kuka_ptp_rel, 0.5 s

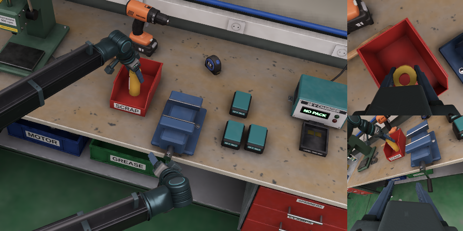R joints 2 128 131 54 -79 -37, 762 -7 994, 22 79 -58, 57 -58 -58, 52. L joints 17 189 217 0 -68 0, 906 428 909, 35 10 -93, 29 -96 0, 43. Torso joints 643. Camera 292 -705 2206, 38 53 -76, 87 -49 9

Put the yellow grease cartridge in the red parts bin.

L: GRIP(68.3)
